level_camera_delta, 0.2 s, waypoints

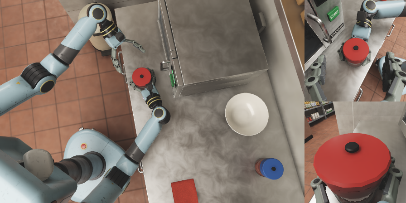R -77 1062 331, -42 25 87, 90 0 43, 76. L -99 946 345, 52 60 -60, -76 0 -65, 104. Camera 1994, -2 98 19, 100 2 0

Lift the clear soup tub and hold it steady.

R500505500500500500475 L500500501
